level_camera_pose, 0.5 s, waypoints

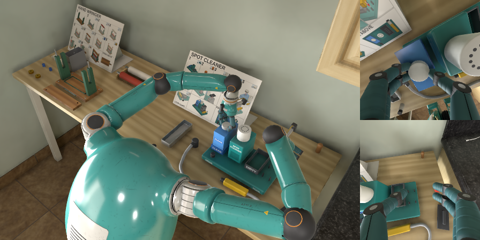R 411 968 860, 46 77 45, 70 0 -72, 51, tips 0 -35 145, 12 34 146, -12 34 146. L 210 1059 1080, 0 100 1, 35 2 -94, 31, tips 0 24 145, 12 -25 146, -12 -24 146. Base. Camera 1219, 0 69 72, 100 0 0
R603742465546577545570500428051t500500500i500500500m500500500 L552765520500600501535502406031t500500500i500500500m500500500 B500500500

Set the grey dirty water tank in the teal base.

R603742465546577545570500428052 L553765520500600502502502400017t500466483i500528489m500527489
